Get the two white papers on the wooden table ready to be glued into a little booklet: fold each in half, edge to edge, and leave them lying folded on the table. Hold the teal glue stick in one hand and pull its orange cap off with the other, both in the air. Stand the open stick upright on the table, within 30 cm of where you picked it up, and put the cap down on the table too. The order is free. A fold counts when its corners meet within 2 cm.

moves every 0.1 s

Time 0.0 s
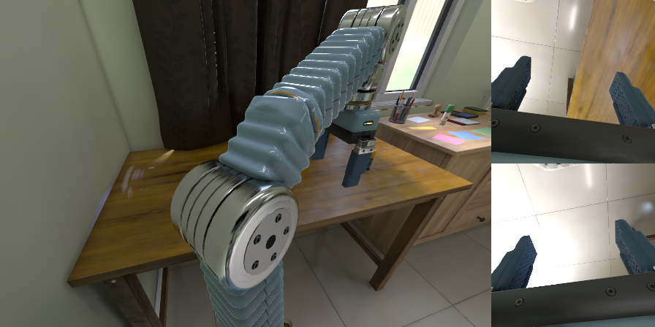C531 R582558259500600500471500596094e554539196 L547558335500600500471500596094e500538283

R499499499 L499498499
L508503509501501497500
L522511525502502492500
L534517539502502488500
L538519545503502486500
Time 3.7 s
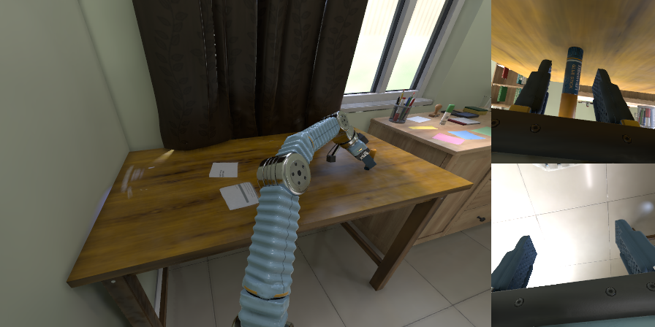C532 R582558258500600500471500596094e553539195 L619599411574567508489500599050e524568345

L513511500
L507505500
hold
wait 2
L499498499500500500460
L500498499500500500460
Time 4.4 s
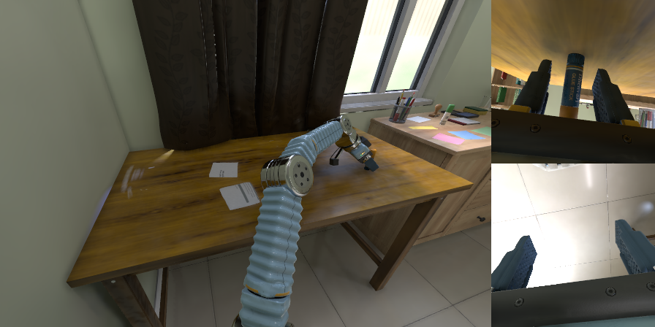C532 R582558258500600500471500596094e553539195 L621601412574567509489500599049e526570346

L500498499500500500460
L500499499500500500465
hold
L499498499
hold
hold
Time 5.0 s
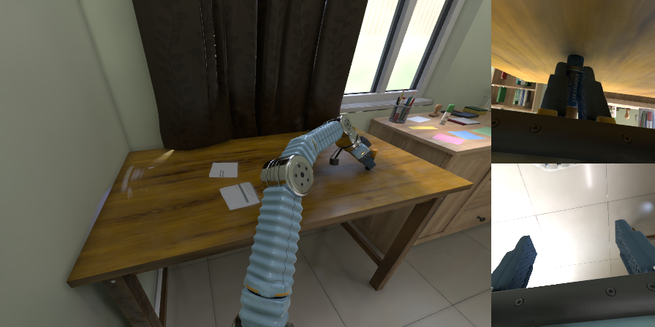C532 R582558258500600500471500596094e553539195 L621601412574567509489500599018e526570346

R503499507505494498460 L496481489500503500500
R506499516509487495460 L493465478500506500500
R507499521512483494460 L490459464500511499500
R507499522512483493462 L487469455500516500500
R507499523513483494500 L485481448500519500500
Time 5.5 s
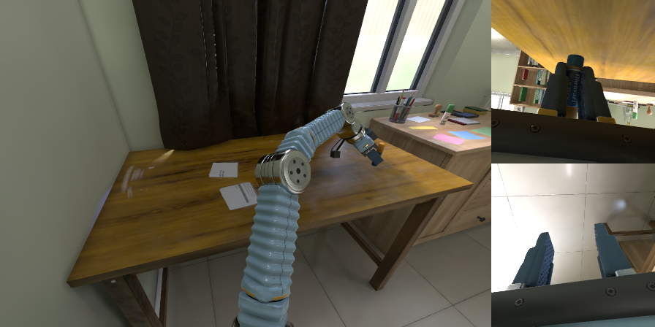C532 R585558267506599515452490587043e554539194 L618589398574567497504500600018e522564342

R507499523513482493500 L483485442500521500500
R507499522513482494500 L482488440500521500500
R507499522513483493500 L482489440500521500500
R507498523513483494500 L482489441500521500500
R506498523513483493500 L481489440499521500500
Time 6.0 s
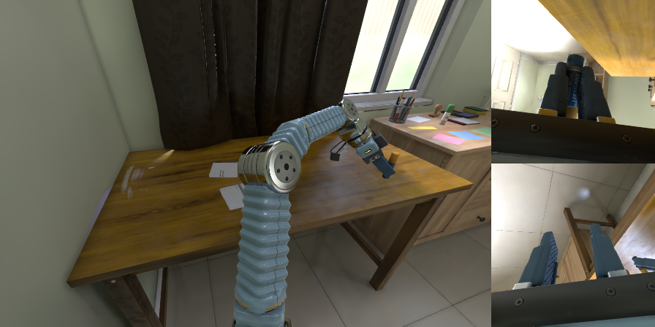C531 R588558278508593537428480566041e555539191 L610584371570567474536499593018e513554331

R506498523513483494500 L481489440499521501500
R505498522513483493500 L480489440499521501500
R506498522513482493500 L480489440500521501500
R506497522513482493500 L480488440500522500500
R506497522513483494500 L480489441500521500500
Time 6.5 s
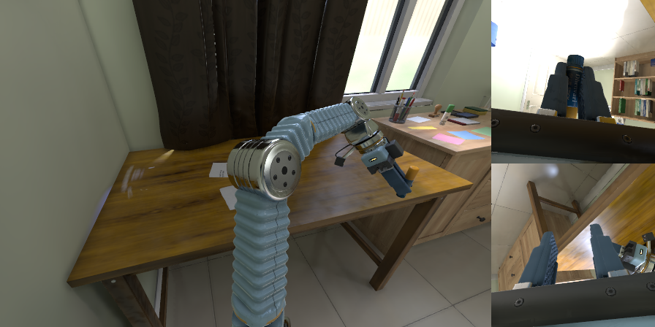C531 R591558289503583556411478539041e557539189 L602580344557567453564499577018e509546319

R505497522513483494500 L480489441500521500500
R504498522513483494500 L479489441500521500500
R505498521513483494500 L480489445500520500500
R505498522513482494500 L486492462499514501500
R505497521513482493500
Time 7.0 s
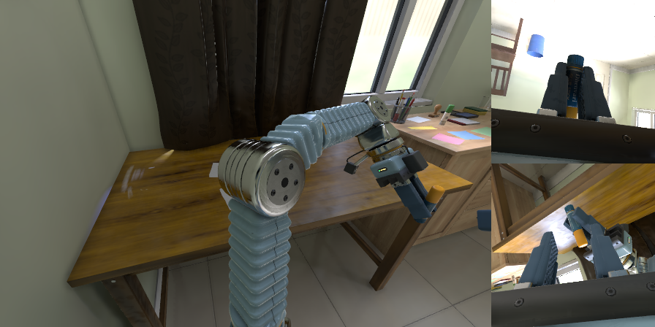C531 R593557300492570571402482507041e562541191 L594576322542567439583500556018e507541307

R504497522513483493500
R504497520512483494500
R504497520512483494500
R504497520513483494500
R503497520513483494500
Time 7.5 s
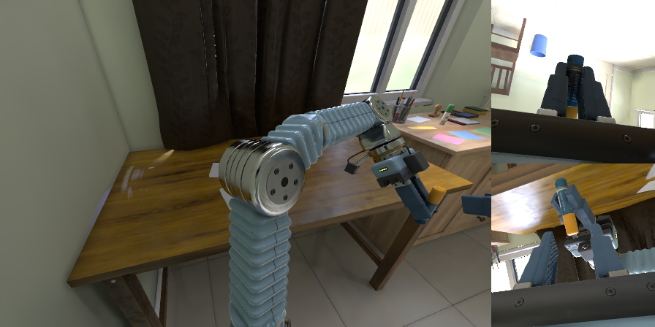C531 R595557310477556580403493477041e570544196 L594576321541567438583500556018e507541307

R503498518512484494500
R503498512508489496500
R501498505
hold
hold
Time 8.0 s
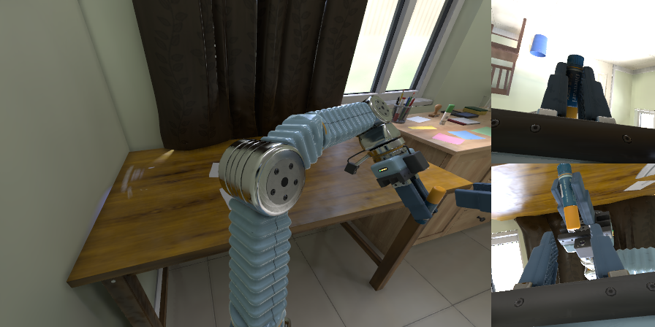C531 R596556315470550581406500465041e575547200 L594576321541567438583500556018e507541307

hold
hold
R499498498
R499497498 L499499499
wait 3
R494508512
R490516524
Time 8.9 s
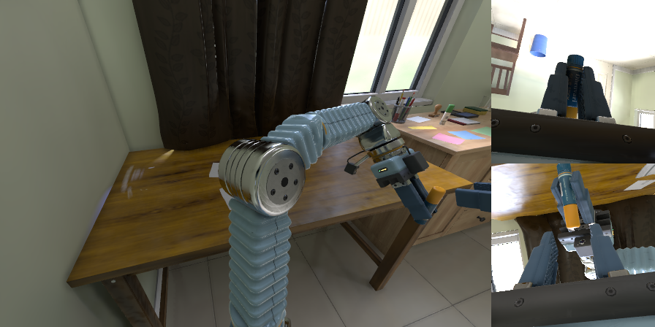C531 R596557315470550581406500465041e575547200 L594576321541567438583500556018e507541307

R488519529
R491512521
R494506511
hold
hold
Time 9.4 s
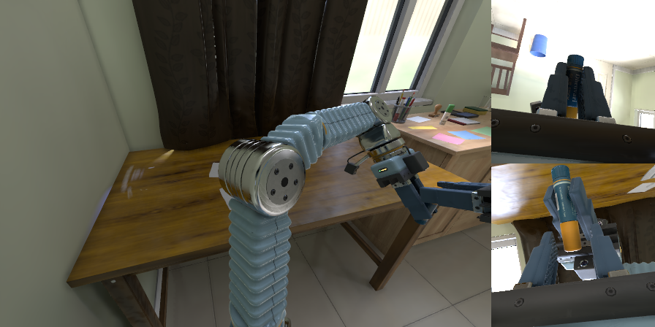C531 R592563325470550581406500465041e576549206 L594576321541567438583500556018e507541307

hold
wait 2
R500498499501500500460
hold
R499498499500500500500
R499498499
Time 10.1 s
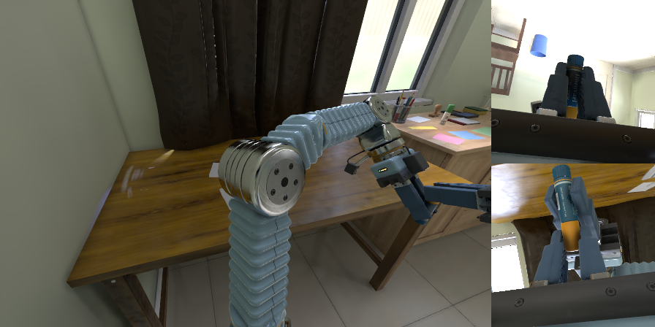C531 R592563325470550581406500465019e576549206 L594576321541567438583500556018e507541307

hold
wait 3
R499494498
R499490498
R499483499 L500499499
R499480499
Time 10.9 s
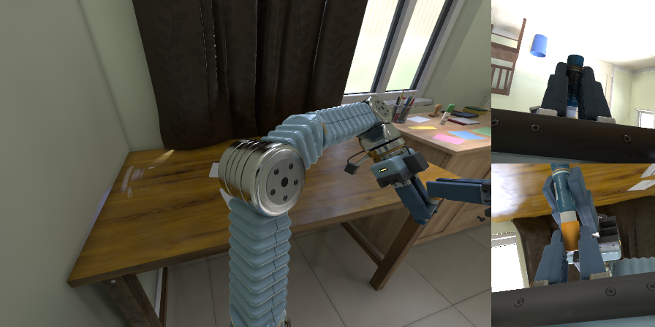C531 R592559325470550581406500465018e575549207 L594576321541567438583500556018e507541307

R499477499
R499479498
R500485499
hold
hold
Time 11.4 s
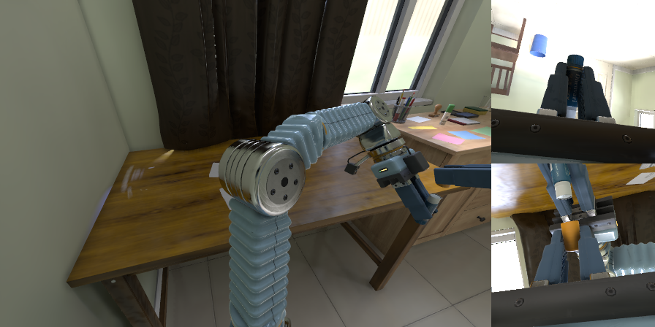C531 R592553325470550581406500465018e575550210 L594576321541567438583500556018e507541307

hold
R499498498 L494501520500494499500
R498500501 L489505542500487499500
R491509513500504500500 L484507558500482500500
R484520527500508500500e485496508 L484508559501482500500
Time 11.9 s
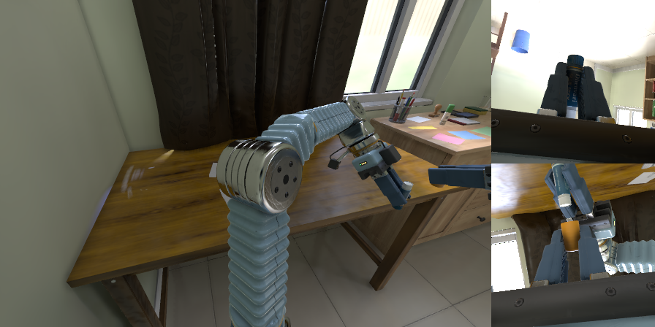C531 R590555328472550582405500467018e575550210 L590578337551567445573500568018e507542308

R479527536501512500500 L484508559501482500500
R478528537501512500500 L484508559501482500500
R479529537500513499500 L484508559500481501500
R479529537500512499500 L484507559500482500500
R478529537500512500500 L484507559500482500500
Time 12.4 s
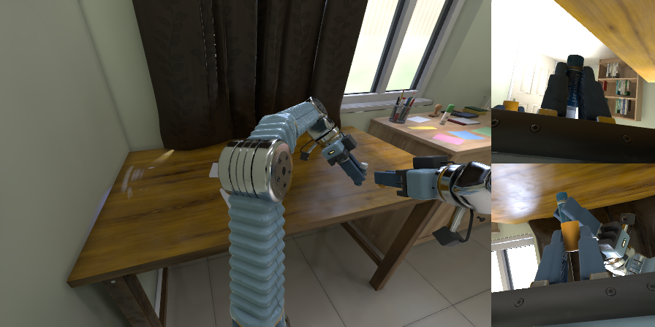C532 R580569345488550586401500486018e566549218 L582583365564567462550500586018e506544315

R478529537501512500500 L485507559501482500500
R478528537501513500500 L484507559501481500500
R478529537500513499500 L483507560501481500500e495514525
R480529534500512500500 L483507559500481500500
R483529530500510500500 L483508559501482500500
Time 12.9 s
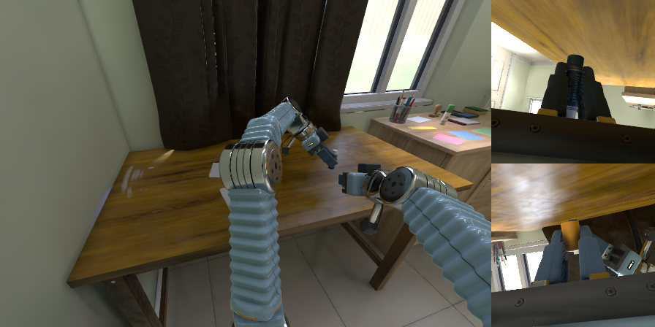C532 R571584362504550586400500505018e553553232 L574587393572567483523501597018e505550326

R489531519501507500500 L486510554501483499500
R494532509 L488514546501485499500
R498532501 L492521529500490500500
R499529500 L496527513
R499523499 L499527502
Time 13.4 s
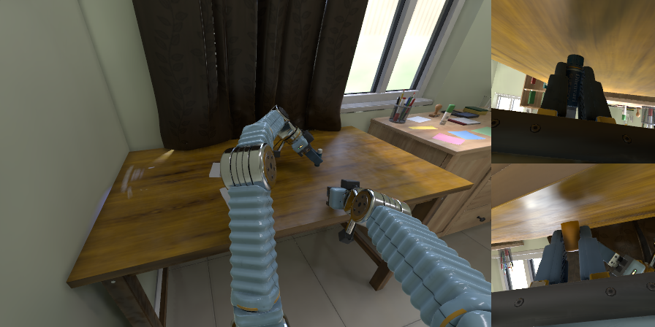C532 R568599366508550586400500509018e549557237 L570597409574567495506500600018e504556334

R499517499 L499521500
R500508498 L499510499
L500503499
hold
hold
R499501499499500500532 L500499499500500500532
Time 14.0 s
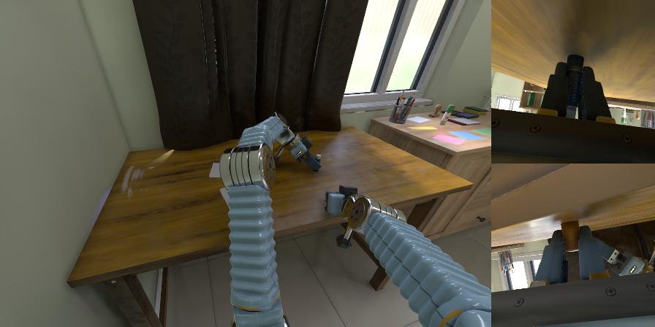C532 R569602366508549587400500509018e550557238 L570601409574567495506500600018e504557335

hold
hold
hold
hold
hold
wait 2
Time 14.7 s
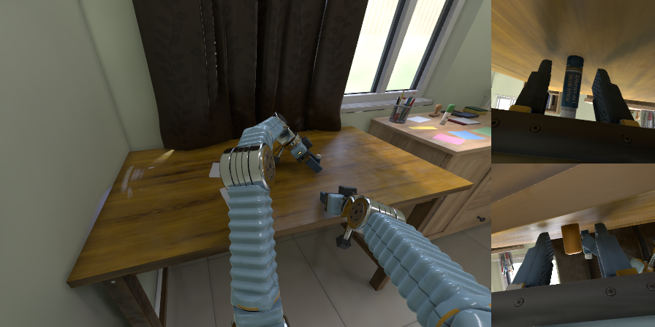C532 R568603366508550586400500509050e550557238 L570602409574567495506500600050e503557335

R498489483 L482483500500500500540
R496480466 L464470501500500501540
R494474453 L447468502501499505533
R494478451 L443479501501499510500
R495482451 L437491502501499515500
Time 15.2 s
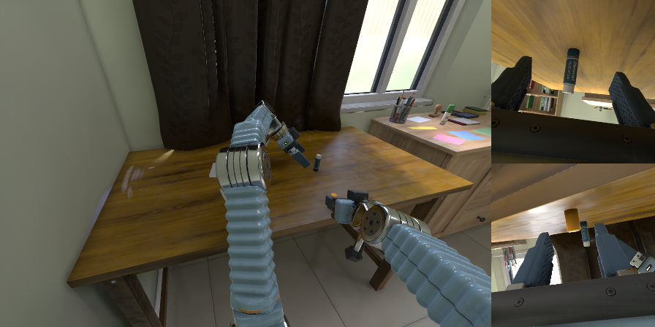C532 R567595352508549587400500510050e549548224 L554593410570571497505500600092e501555332

R494483450 L434496502500499517500
R494485450 L433500502500498519500
R494485449 L431501502500498520500
R495485449 L432500502501498520500
R495486452 L432500502501498519500
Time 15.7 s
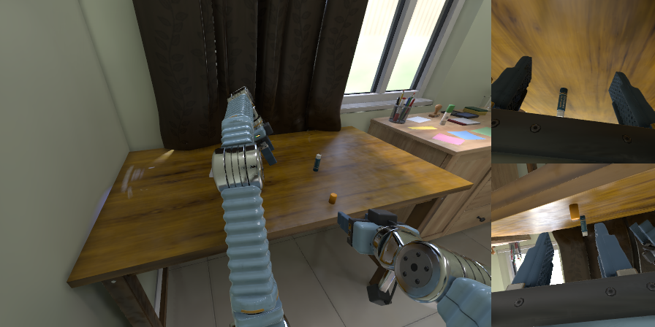C532 R565588329508549587400500509050e548539201 L523592411547588498502501600092e499556333

R496490467 L430500502501498520500
L431499502500498520500
R499499497 L431499503500498520500
L431499502500498520500
L430498501501498520500
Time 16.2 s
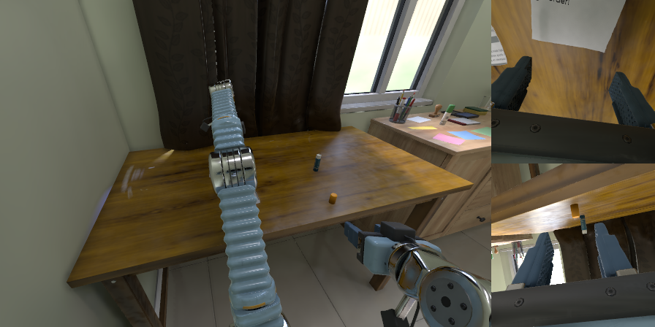C532 R564586321508550586400500509050e547538193 L491592412517598500499500600092e495560337

L435498501500498518500
L455499501500499513500
hold
hold
hold
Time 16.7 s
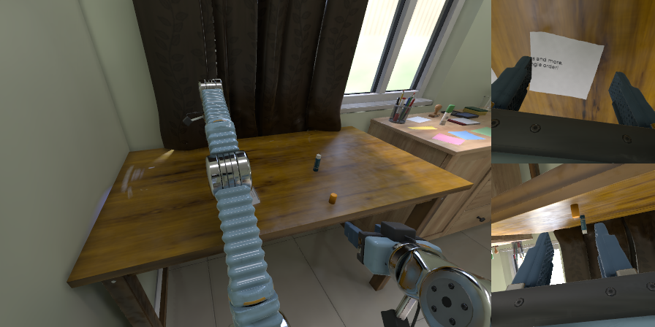C532 R564586321508550586400500509050e547538193 L474592412500600500497500600092e492564340

hold
L509512496
R500498499 L517525492e506475474
L520530490
L514525492
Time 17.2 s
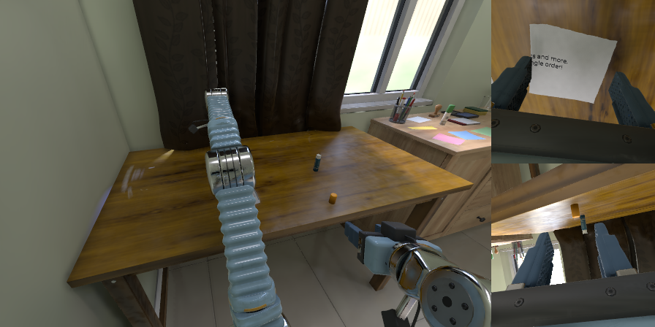C532 R564586321508550586400500509050e547538193 L478600410500600500497500600092e494557333

L507520496
L502515497
L500509499
hold
hold
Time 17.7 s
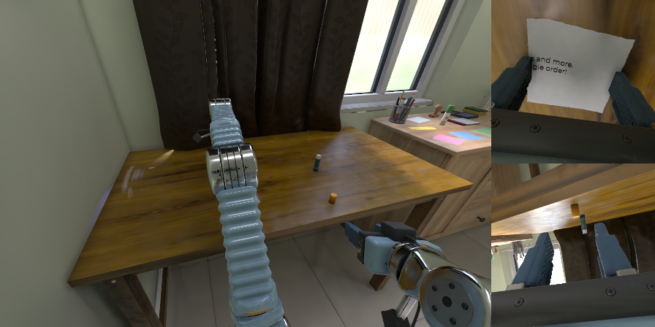C531 R564586321508550586400500509050e547538193 L480606409500600500497500600092e495555331

hold
L500501500500500500490
L500500500500500500490
L499500500500500500490
L499500499
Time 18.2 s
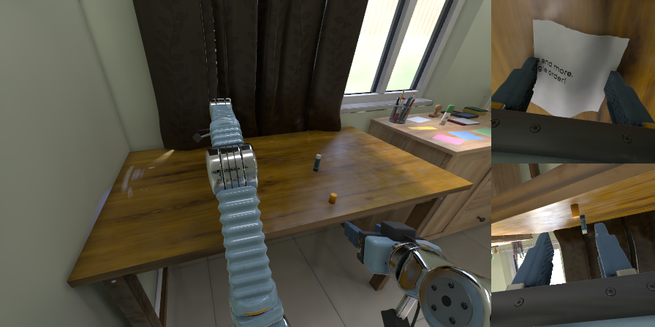C531 R564586321508550586400500509050e547538193 L480606409500600500497500600074e495555331

L499497499
L500494499500500500497
L500493499
hold
hold
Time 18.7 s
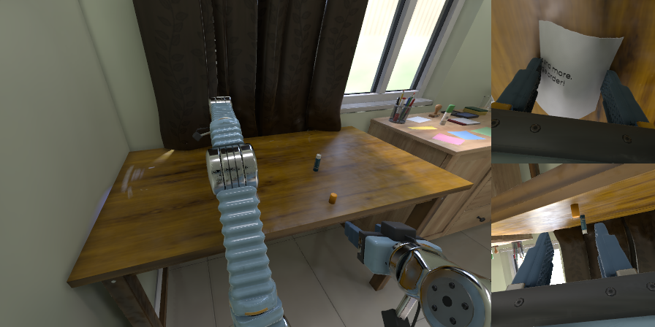C532 R564586321508550586400500509050e547538193 L480605409500600500497500600071e495555331

hold
L499498499501500500490
L499498499501500500490
L499497499500500500490
L500496499500500500490
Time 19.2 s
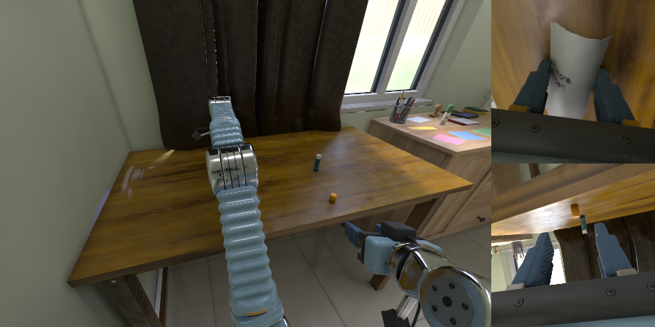C532 R564586321508550586400500509050e547538193 L480604409500600500497500600051e495555331

L500496499500500500490
L500496499500500500490
L500497499500500500490
L500498499500500500490
L500498499500500500490
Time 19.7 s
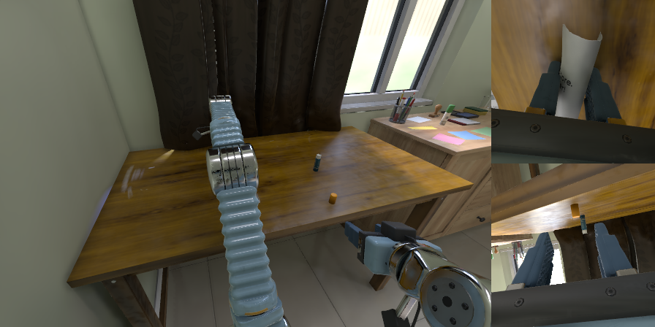C532 R564586321508550586400500509050e547538193 L480604409500600500497500600031e495555331

L499498499500500499490
L499499500500500499490
L499499499500500500490
L500498499500500500490
L500498499500500500494
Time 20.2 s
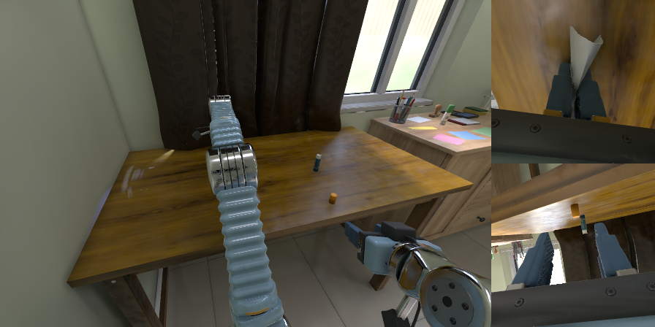C532 R564586321508550586400500509050e547538193 L480604409500600500497500600006e495555331

L500498499500500500495
hold
hold
hold
hold
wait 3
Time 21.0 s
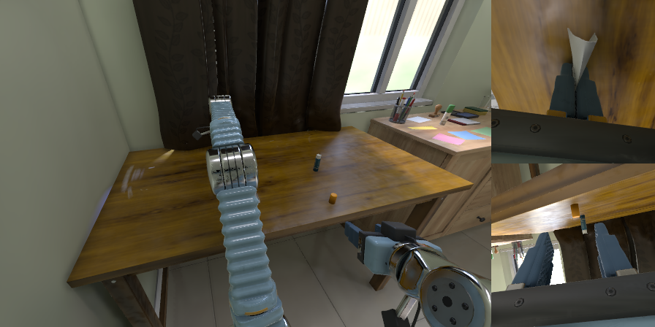C532 R564586321508550586400500509050e547538193 L480604409500600500497500600006e495555331

hold
hold
L499498499501500500540
L499498499501500500540
L499498499500500500540
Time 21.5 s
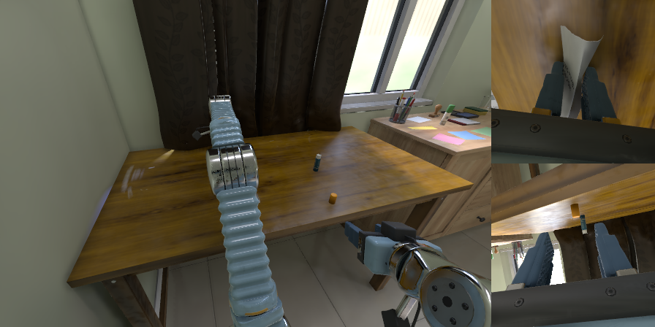C532 R564586321508550586400500509050e547538193 L480604409500600500497500600032e495555331

L500499499500500500531
hold
L500498499
L503494499
L510488499
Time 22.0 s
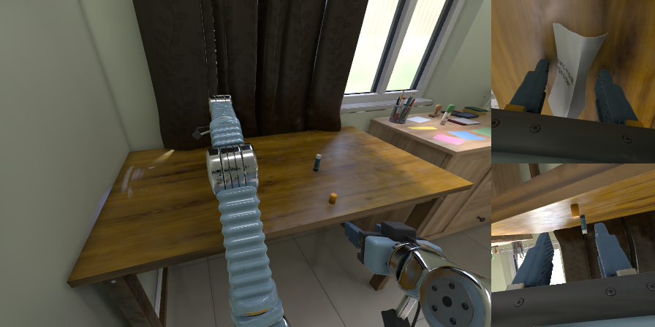C532 R564586321508550586400500509050e547538193 L481603409500600500497500600056e495555331

L517482499
L520479499
L516483500
L508490499
L502496499
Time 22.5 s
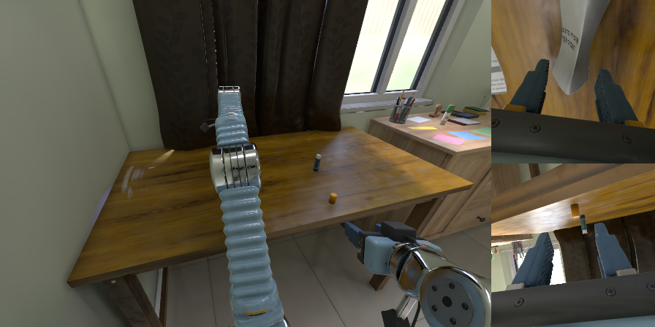C532 R564586321508550586400500509050e547538193 L488597409500600500497500600056e497555331

hold
hold
L500499499500500500460
L500498499500500500460
L500498499500500500460
L499498499500500500461
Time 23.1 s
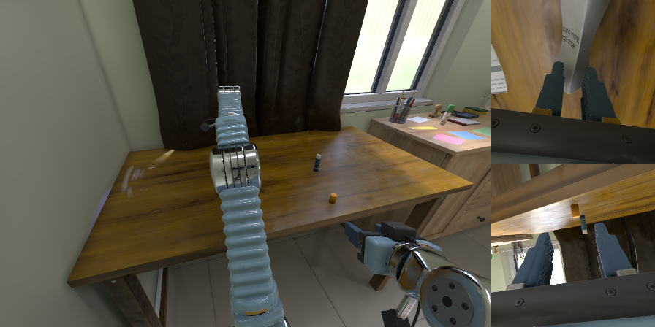C532 R564586321508550586400500509050e547538193 L488596409500600500497500600017e497555331

hold
hold
hold
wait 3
L500498499500500500540
L500498499500500500540
